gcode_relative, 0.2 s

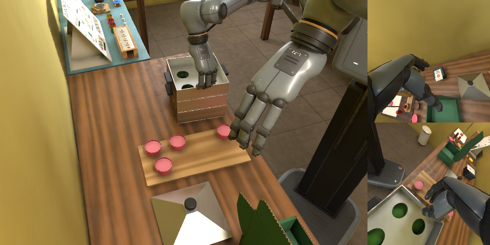R 329 -446 201, -11 -23 -97, 37 89 -26, 23, tips 17 27 123, 25 66 125, 6 66 124, -14 66 121. L 601 -78 471, 0 0 -100, -100 0 0, 96, tips 17 13 122, 29 -106 123, 6 -107 125, -18 -107 121. Base. Camera 948 88 840, -48 -49 -72, -72 70 0

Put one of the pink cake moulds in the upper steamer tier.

T1 G91 G1 X-0.4 Y0.2 Z4.7 A0.0 B0.0 C0.0 S22.8
